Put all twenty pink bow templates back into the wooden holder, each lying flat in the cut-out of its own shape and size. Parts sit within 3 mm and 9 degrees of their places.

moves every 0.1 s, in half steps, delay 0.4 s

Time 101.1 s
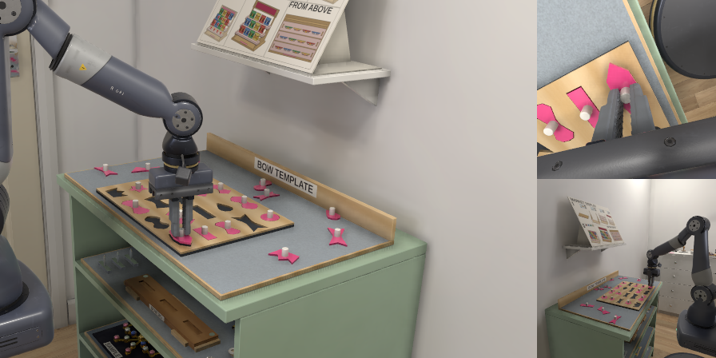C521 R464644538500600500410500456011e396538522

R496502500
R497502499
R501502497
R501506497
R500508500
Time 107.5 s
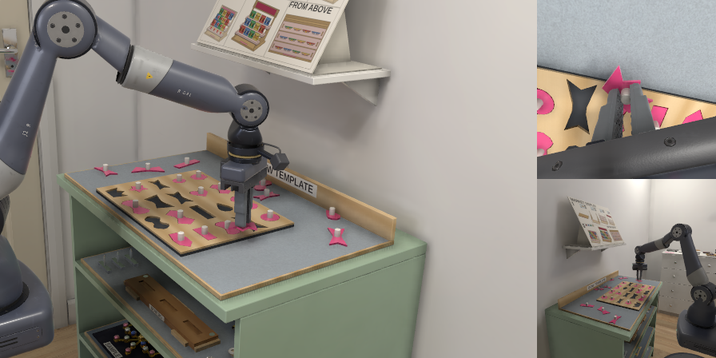C521 R491640546500600500466500406011e416546527

R455498531502464499500
R455498531502464499500
R455498531500462500500
R455500531501462502500
R456498529501464502500
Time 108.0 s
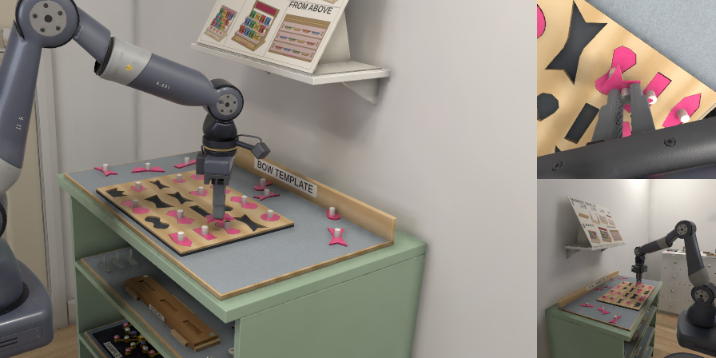C521 R477640556500600500505500400011e407542529

R454498530500464500500
R455500531500464500500
R455500531500464500500
R457498531500464500500
R457498531500462500500
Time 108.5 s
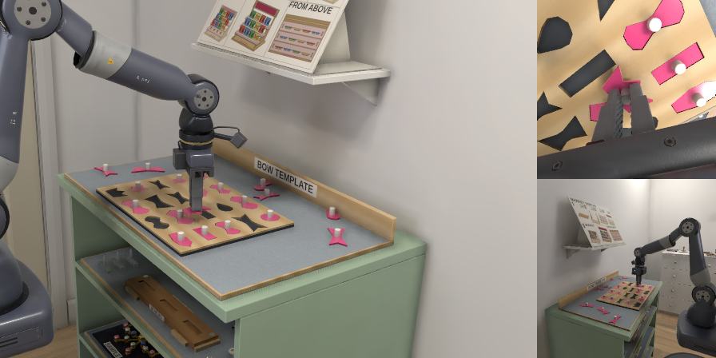C521 R466640563500600500536500407011e400540530

R455500531501462502500
R455500531501464502500
R454500530500464500500
R456498529500464500500
R457498531501464502500
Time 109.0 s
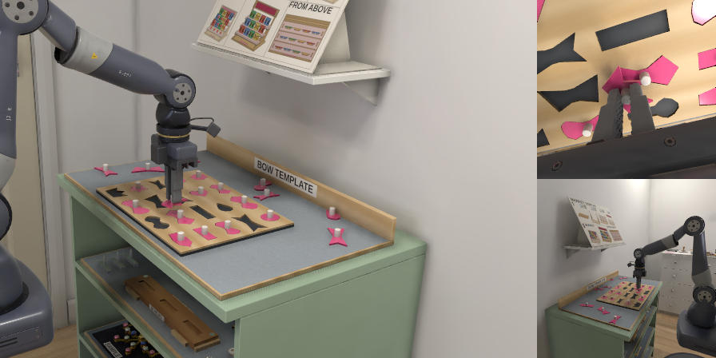C521 R454640572500600500566499425011e394539530

R457500531501462502500
R454500530502462499500
R454498530502464499500
R457498531501464502500
R457500531501464502500
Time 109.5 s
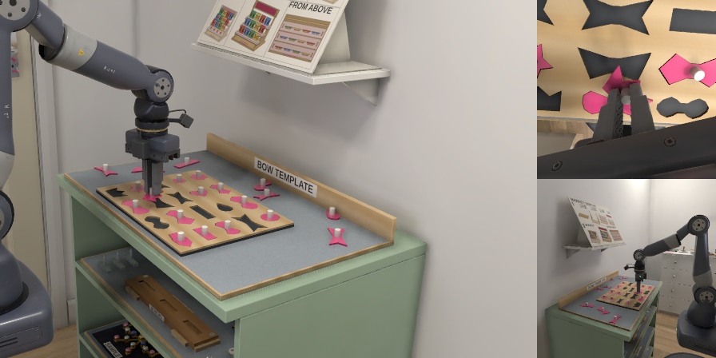C521 R441640582500600499590500456011e390538531

R457500531500464500500
R458502528500462500500
R463504525500464500500
R470510520500468500500
R478514514501474502500
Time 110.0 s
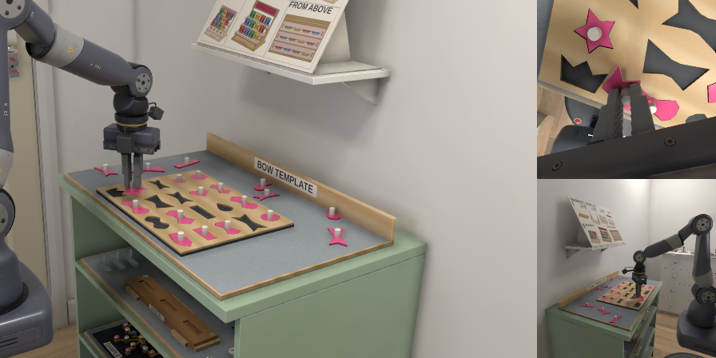C521 R430640590500600500599500486011e386538532

R488516508501482502500
R493514503500488500500
R498508501
hold
hold
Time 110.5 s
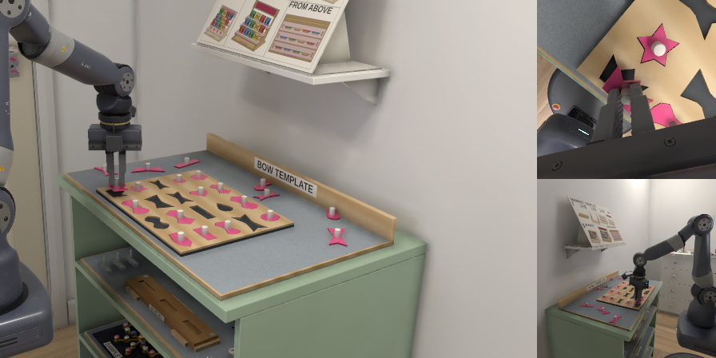C521 R421643596500600500598500517011e386538535

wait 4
R501498497
hold
hold
hold
R500506500
R503510501
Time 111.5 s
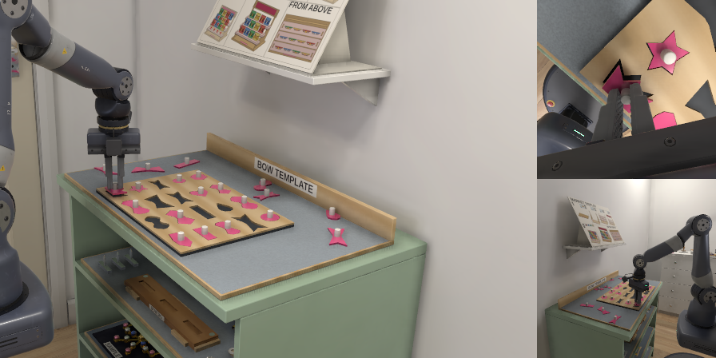C521 R421644596500600500598500520011e386538535

R503508503
R503504503
R499502503
hold
R498502496
hold
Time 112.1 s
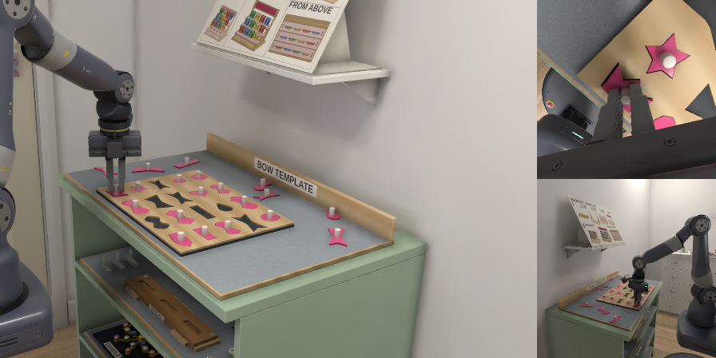C521 R422645597500600499598500520011e387539537

R501506497
R502506499
hold
hold
R500502500502500499511
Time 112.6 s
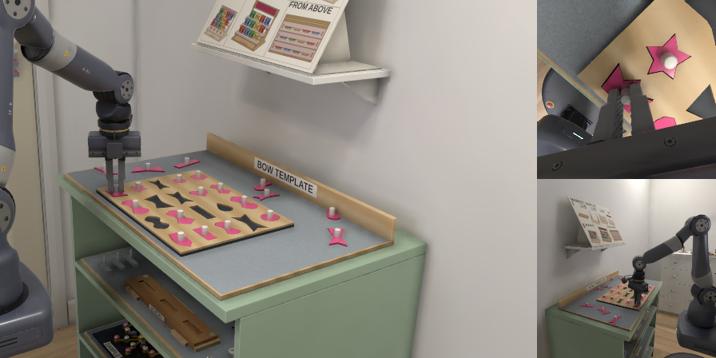C521 R421646596500600500598500520011e387539537

hold
hold
hold
R501490497500500500504
R501476497500502500500
R505470506503512501504
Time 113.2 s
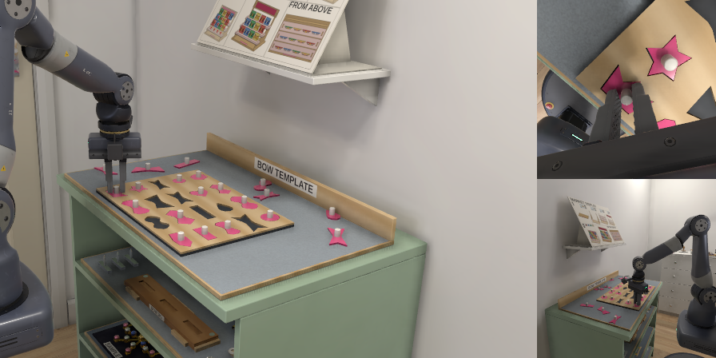C521 R421647597500600500598500520022e387539537

R512474521505526502500
R520482539507536501500
R530490557508538499500
R537496567508538499500
R538500569506536499500
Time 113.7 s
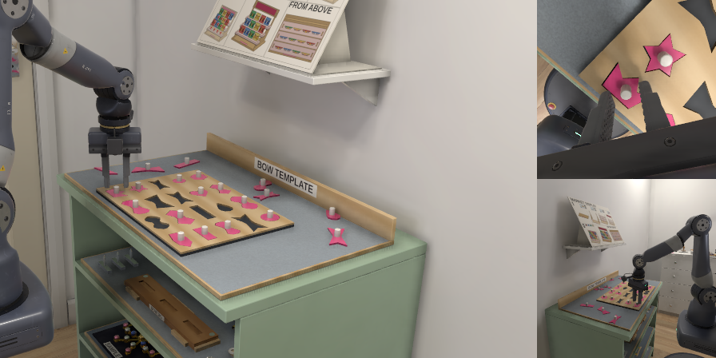C521 R422642598500600501599500513030e387539536

R536500569508538499500
R536498569508538499500
R538498569508536499500
R537500567507536497500
R535500568508538494500
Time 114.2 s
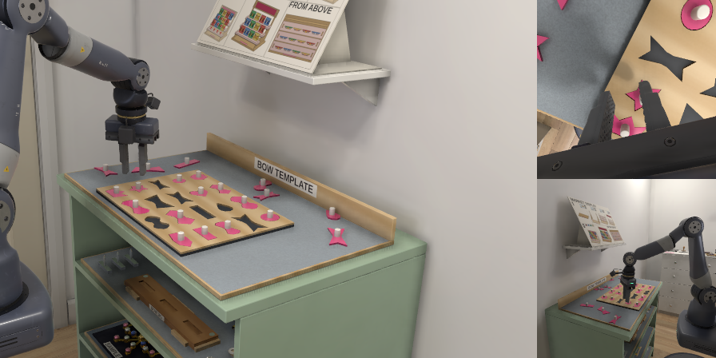C521 R431640615502600507597500478030e393543547

R535498568508538494500
R538498569507538497500
R537498567506536495500
R534500566506536495500
R532500560506536493500
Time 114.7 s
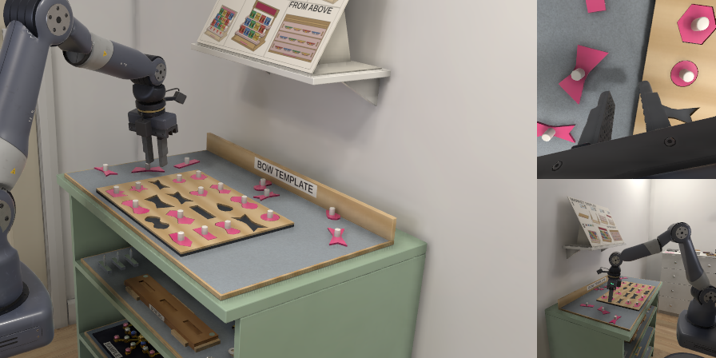C521 R441640634509599513583500444030e399550560

R529502550506534493500
R522504538505530496500
R513504525503524497500
R508504514503516497500
R504502505503508497500
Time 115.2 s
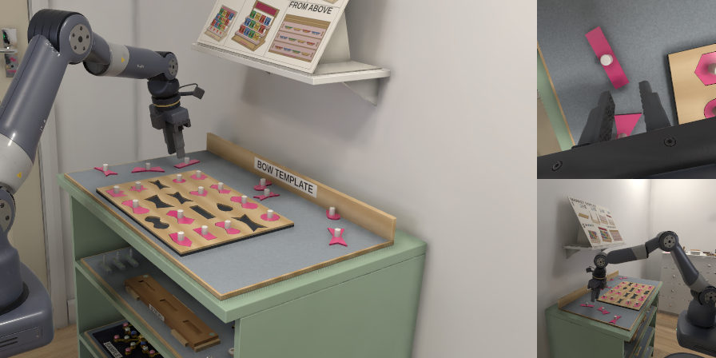C521 R451641654519597513556500417030e404561573

hold
hold
hold
hold
hold
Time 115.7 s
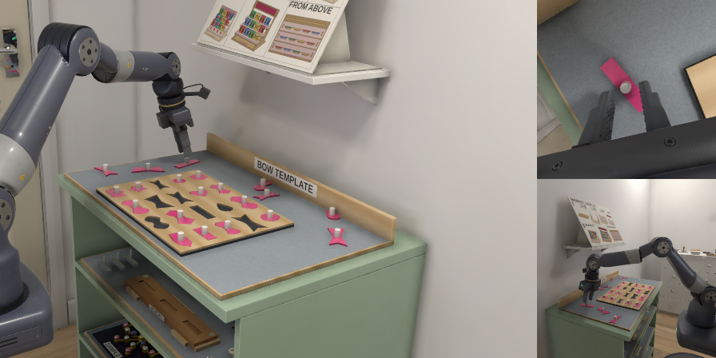C521 R453642658523597512545500411030e404565577

hold
hold
R503510501500500500496
R505522502500500500490
R507522501
R504514498
R501508497
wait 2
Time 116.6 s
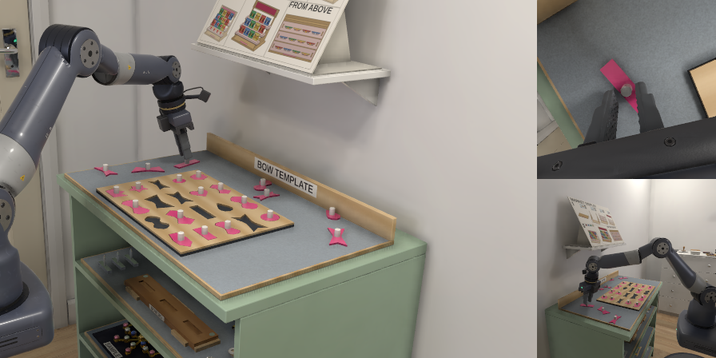C521 R454646658523597512545500411020e405567578

R499496498500500500487
hold
hold
R501498497
R501496497
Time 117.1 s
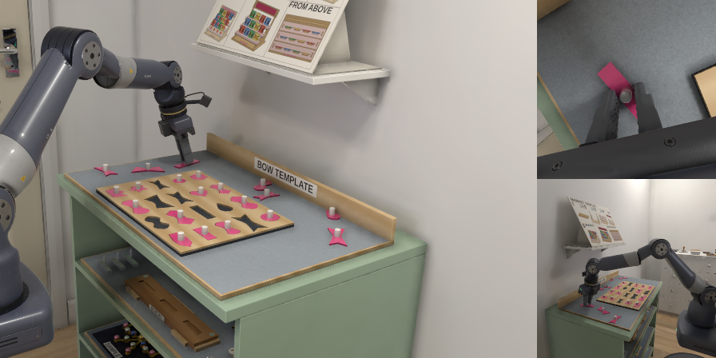C521 R455647658523597511545500411020e405567579

R500486496500496500500
R502472490500490500500
R505466472500480500500
R508468450501468502500
R513474428503464501500
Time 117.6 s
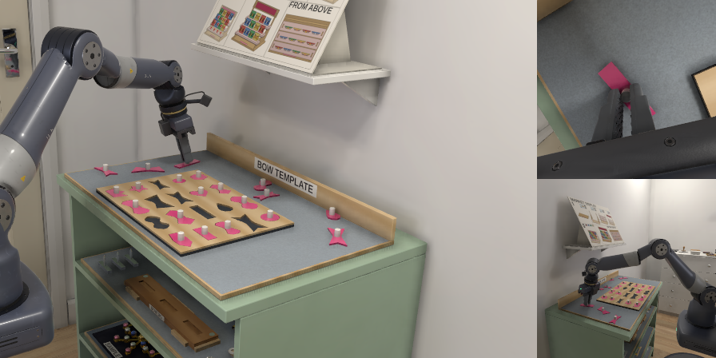C521 R455645658523597512547499412011e405567578

R517484411500464500500
R517490402500462500500
R519496401500462500500
R519498401500464500500
R519498401499464498500
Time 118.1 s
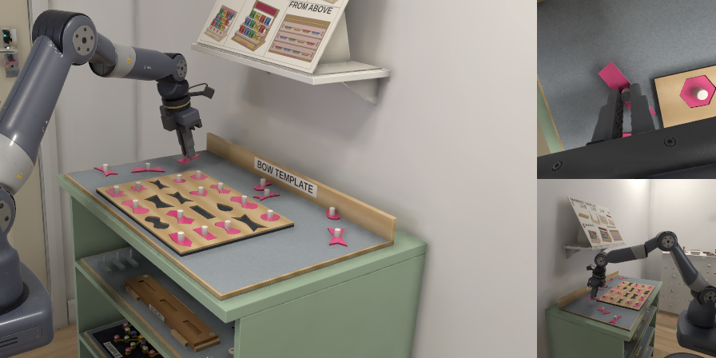C521 R458639643519597518569500428011e405555565

R518498404499464498500
R519498401498462501500
R520498403498462501500
R518498404500462500500
R518500404499462498500
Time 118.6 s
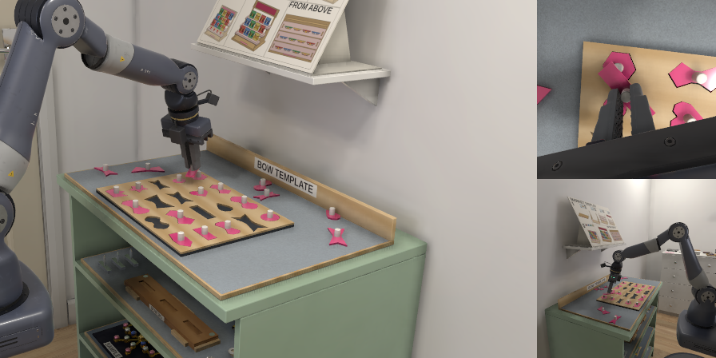C521 R463639614511596524591500459011e404546547

R519500406499464498500
R518502408500464500500
R515504416498462501500
R512510435497466499500
R509514452499474498500
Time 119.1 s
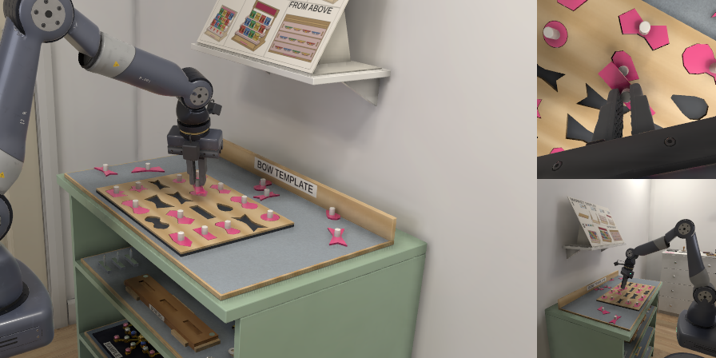C521 R468639591503596526600500490011e404542535

R506516469500482500500
R503514483500488500500
R502508495
R499502498
hold
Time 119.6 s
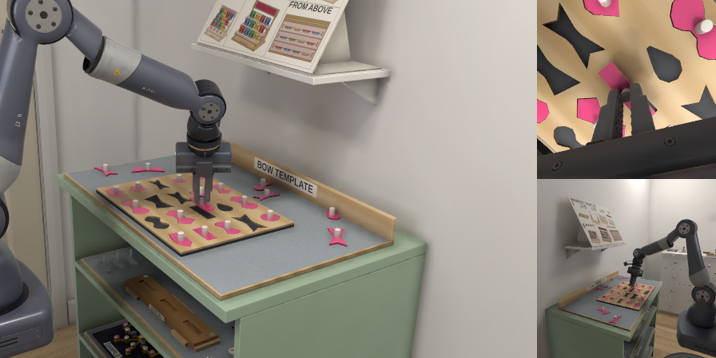C521 R471642574495596526598500518011e407543530

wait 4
R500500500
hold
hold
R498498501500498500500
hold
R500502500
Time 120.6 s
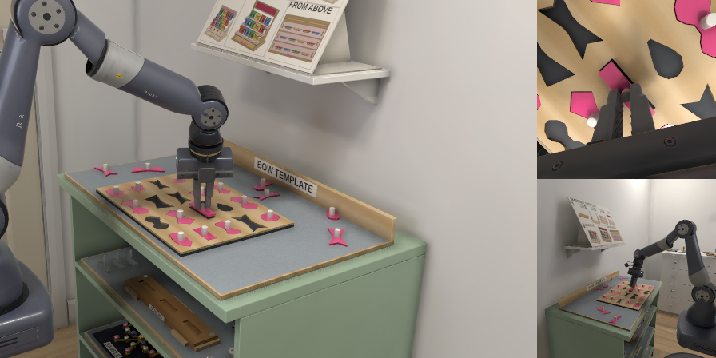C521 R471643574495597526598500520011e408543530

R500508500500498500500
R500510500
R501506502
R499502503
hold
R497500497
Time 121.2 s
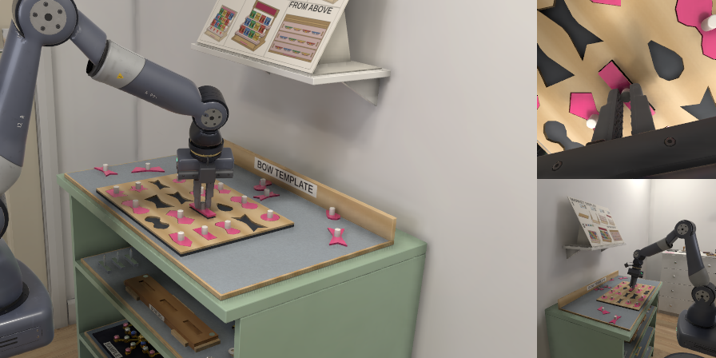C521 R471644574494597525598500522011e409543531

R500498496
R501500497
R500504500
R500506500
hold
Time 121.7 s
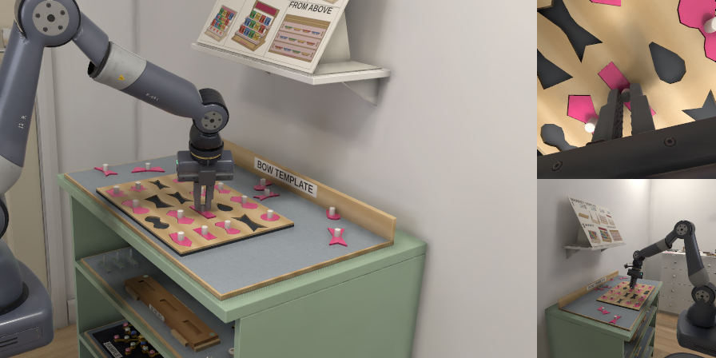C521 R471645574494597525598500522011e409543531

hold
R500502500500500500511
hold
hold
hold
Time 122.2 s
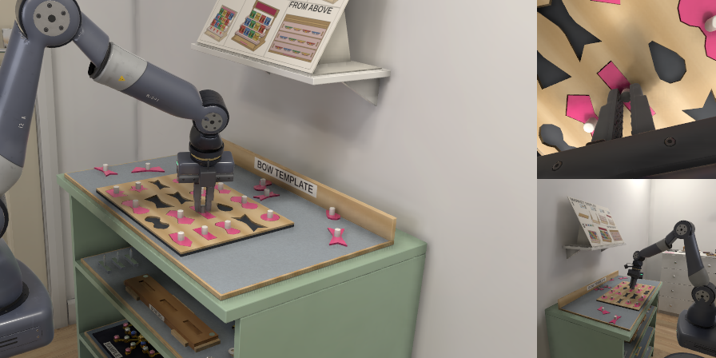C521 R471646574494597525598500522011e409544531

R499490498500500500504
R499476498500502500500
R505470506502512499504
R519476518506524499500
R536484532507532501500
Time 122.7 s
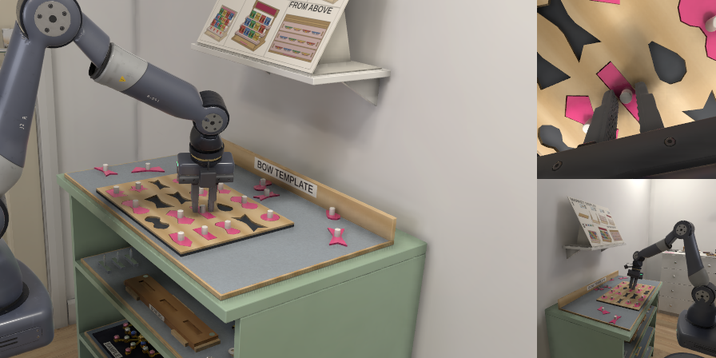C521 R471645574494597525598500522026e409544531

R552490547507534501500
R561496556509534500500
R562498555508534499500
R562500555508534499500
R561498556508534499500
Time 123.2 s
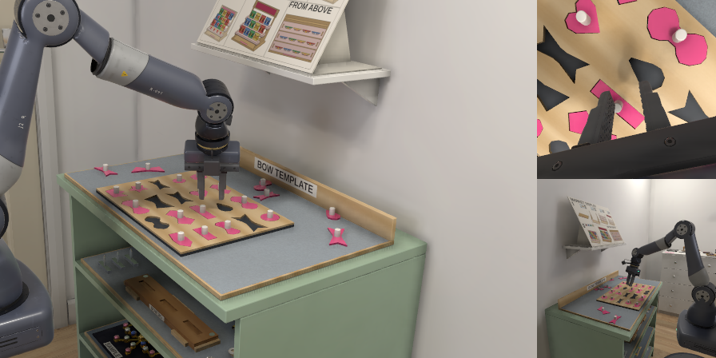C521 R480640583501595531600500496030e411544533

R560500554507534497500
R556500551507534497500
R548502544507532497500
R536504532507528497500
R523504522505522496500
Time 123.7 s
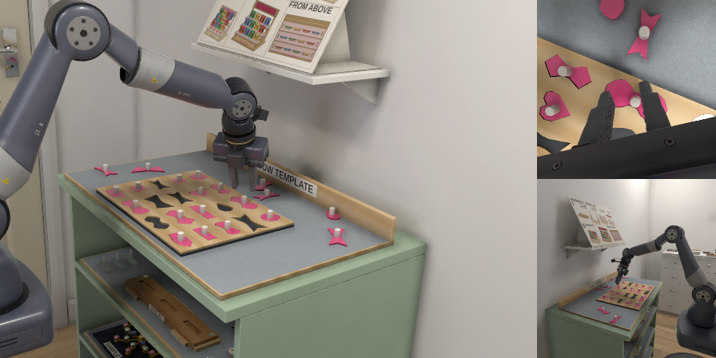C521 R497640598513593535593500464030e421551540

R512504512503514497500
R505502502504508498500
R502500499
R499498498500500500500
hold
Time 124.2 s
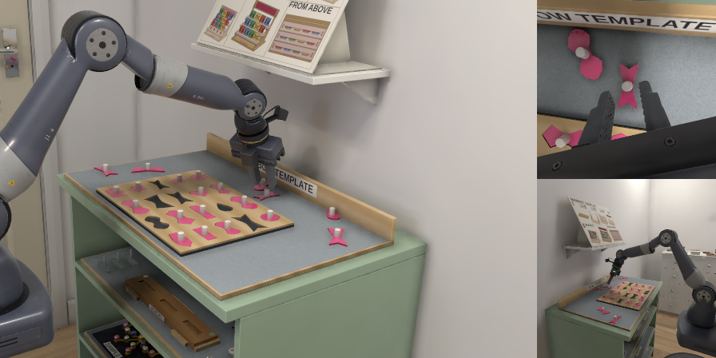C521 R505641606523591535584500446030e425556545

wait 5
R499512503500500500496
R501524506500500500490
R502526505
R502516504
R501506502
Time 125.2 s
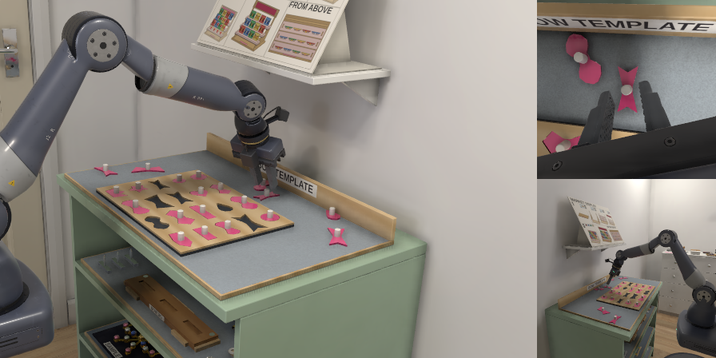C521 R505642606523591535584500445030e425556546

hold
R499500498
R499498498500500500487
R499498498
hold
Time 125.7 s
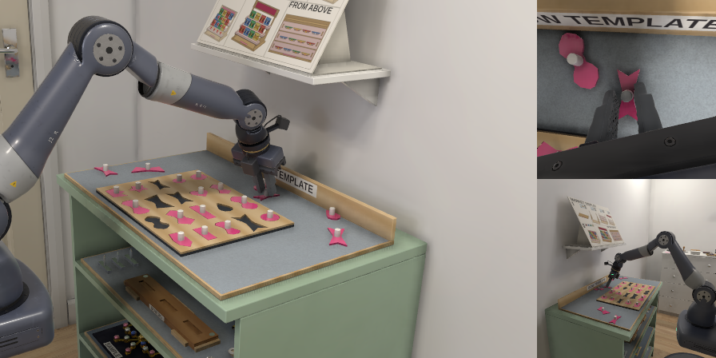C521 R506647607523591535584500445020e427558547

hold
R499496498
R499484498
R497470499500502500500
R493464499502510499500
R485466500502520499500
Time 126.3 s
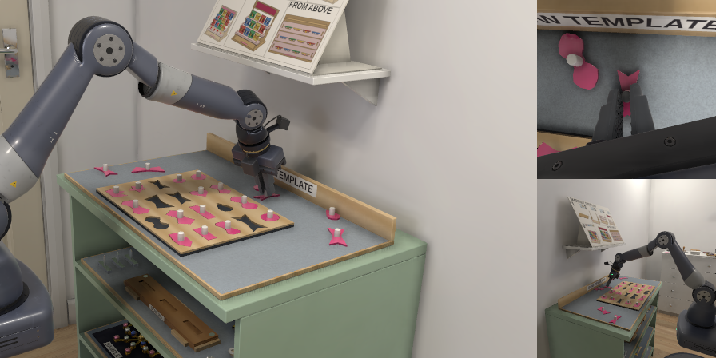C521 R506647607523591535584500445011e427558547

R474476501500530500500
R461486502498534501500
R452494502500536500500
R446496502500536500500
R444498501500536500500
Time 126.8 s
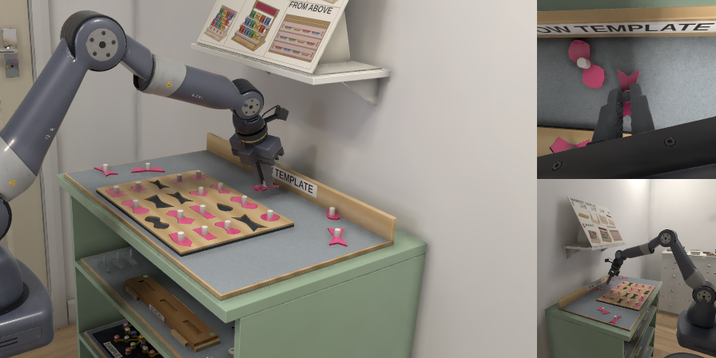C521 R504639607527590533577500436011e421554546

R444500501500538500500
R446500502500538500500
R444498503501538502500
R444498501501538502500
R444500501498536501500
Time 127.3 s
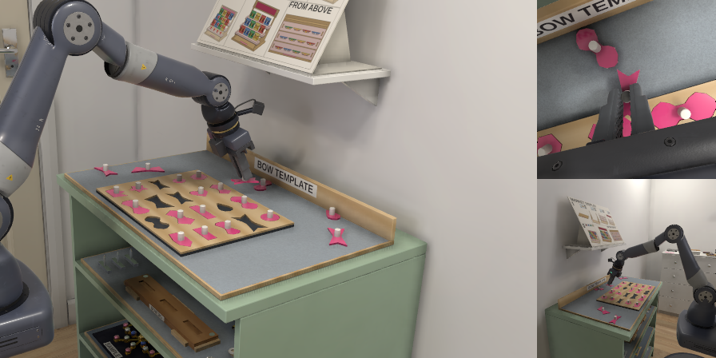C521 R490638608537590522551500414011e410548546

R446500502498536501500
R444500503501538502500
R444500503501538502500
R446498502500538500500
R445498501500538500500
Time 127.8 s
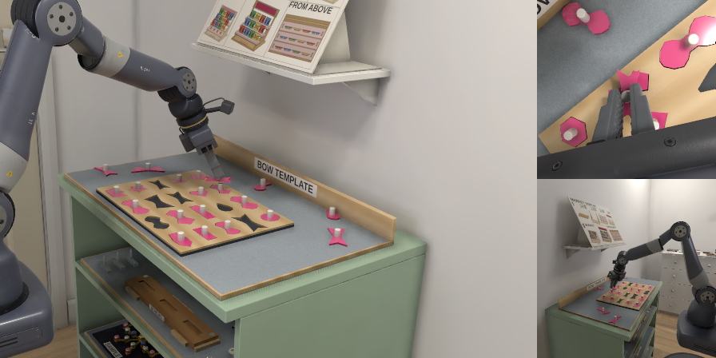C521 R474638609542591506515499401011e402546548

R444500501500536500500
R444500503500536500500
R446500502501538502500
R451502503501538502500
R452504502500536500500
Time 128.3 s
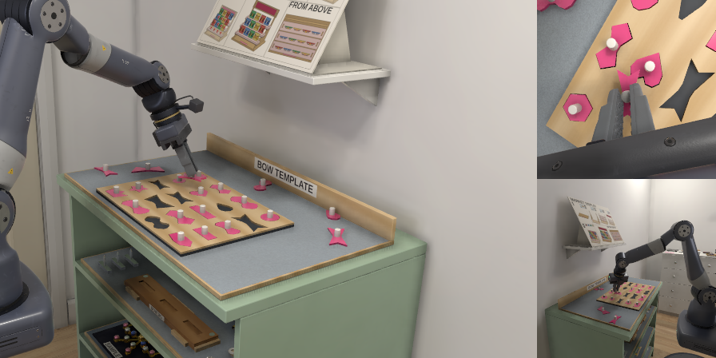C521 R460638610542591492483500402011e396545552

R462510500500532500500
R473514499500526500500
R485516500500518500500
R491514500501512502500
hold
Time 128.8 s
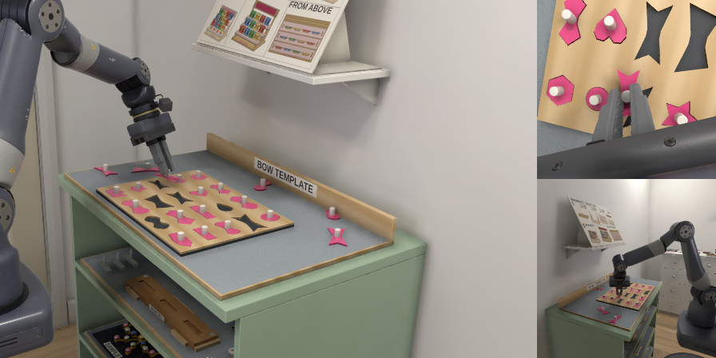C521 R446639611537590479450500413011e393547556

hold
R501500497
hold
hold
hold
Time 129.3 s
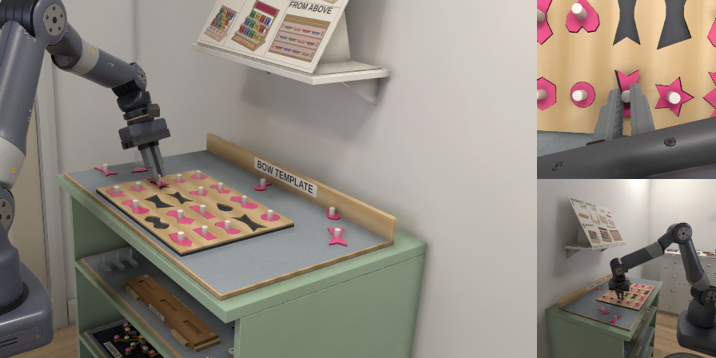C521 R443643612533591474439500420011e394548559

R500504500
R503510503
R505508502
R504502500
R503502501
R498500501
R497500499
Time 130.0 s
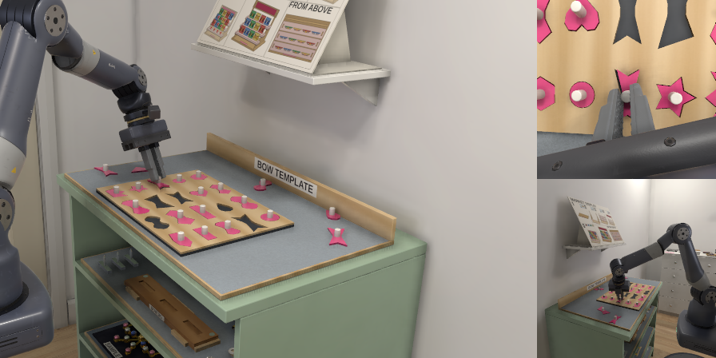C521 R443644612533591474440500420011e395549560

R500500496
R503502497
R502506499
hold
hold
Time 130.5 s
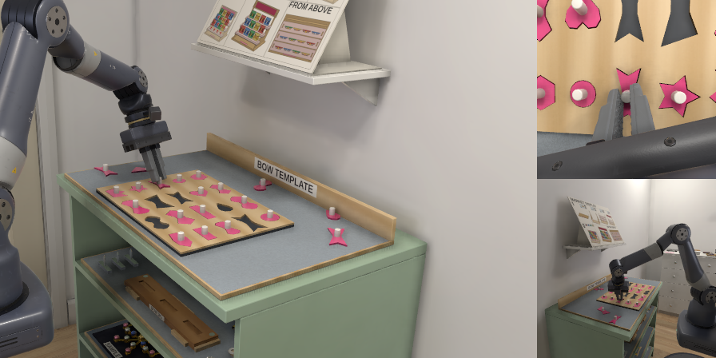C521 R443645612533591474440500420011e395549560

R499502498500500500511
hold
hold
hold
R502496499502500499504
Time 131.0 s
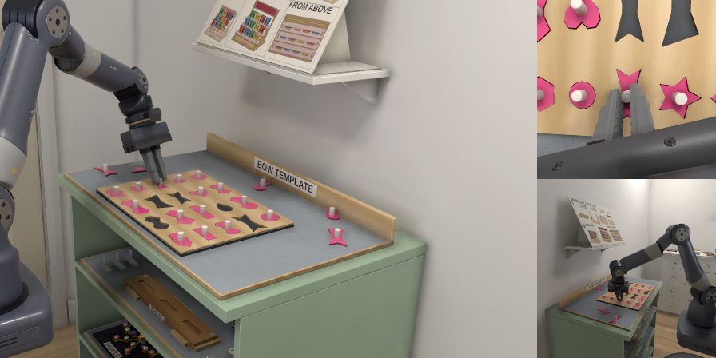C521 R444645612533591474440500420012e395550561

R502484499
R498474501503502503504
R490472518509504511500
R482478539514506520500
R473488565517506523500
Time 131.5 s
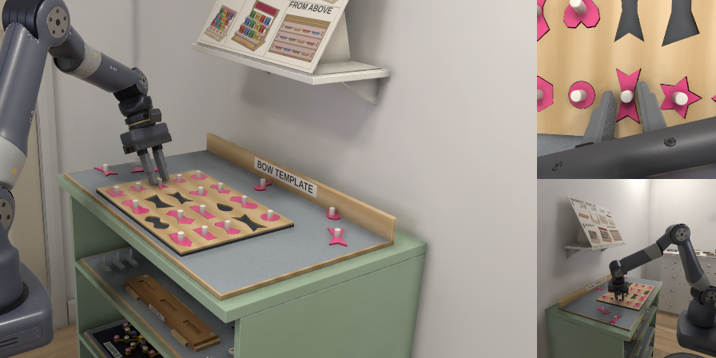C521 R444644612534591475440500420026e395549560

R466494584518506520500
R461498588518506520500
R466502579518506520500
R474506563517506519500
R479510545514506516500
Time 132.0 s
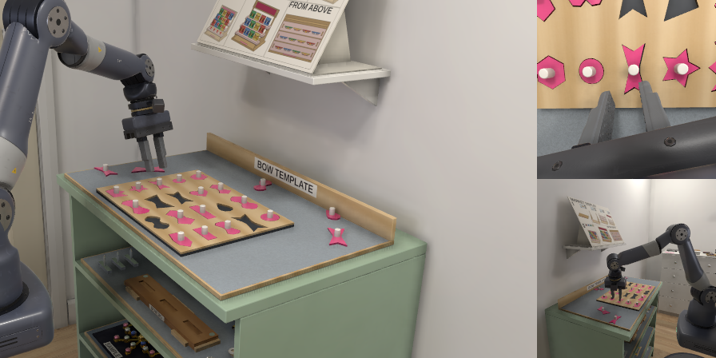C521 R439640624519597484436500423030e396551563

R487510525511504510500
R494508511508502507500
R497504503
R500500500
hold
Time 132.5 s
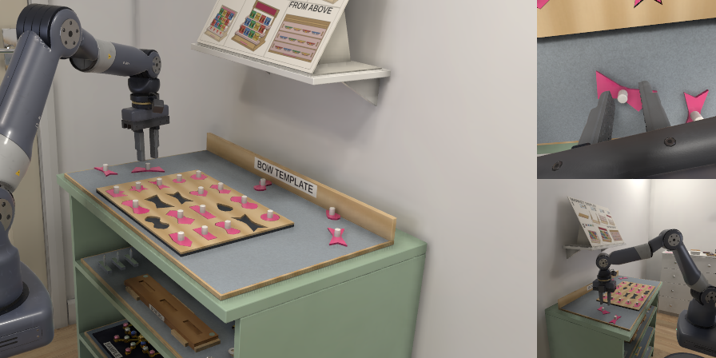C521 R431642642502600498432500427030e398556570

hold
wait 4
R504512498502500499496
R505524502502500499490
R503524501500500500500
R500516500
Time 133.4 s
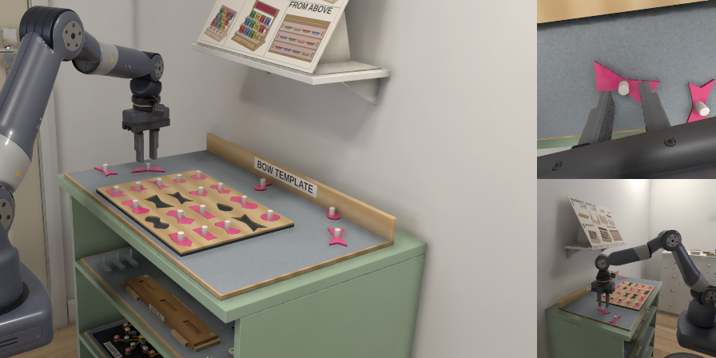C521 R431643643500600500431500427030e399557570

hold
R501500497
R501498497500500500487
hold
hold
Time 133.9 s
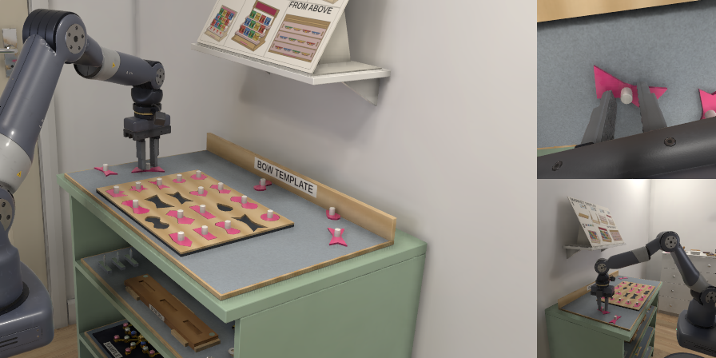C521 R431648644500600500431500427020e400558571

hold
R499496498
R501484497500496500500
R500472496500490500500
R503468488500480500500
R505468478500468500500
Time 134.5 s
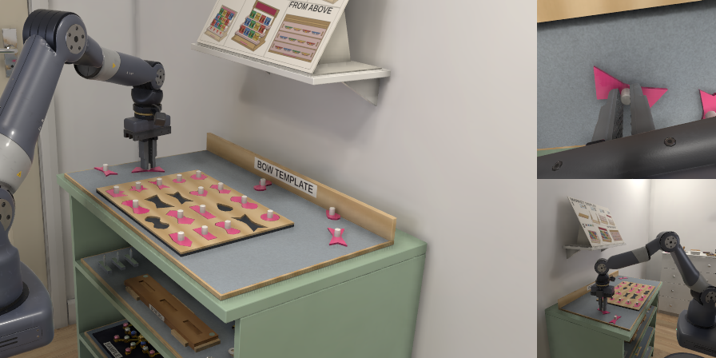C521 R431648644500600500431500427011e400558572

R507476466500464500500
R510484458500464500500
R511492456500464500500
R510496458500464500500
R510498458500462500500
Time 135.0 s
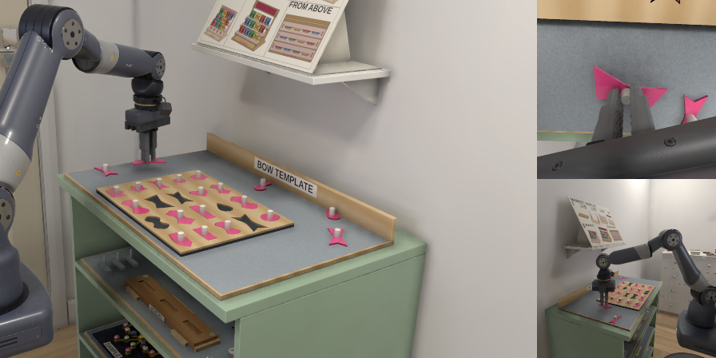C521 R433640638500600500452500412011e399555567

R511498456500462500500
R511498456500464500500
R511498456500464500500
R510498458500464500500
R510498458500464500500
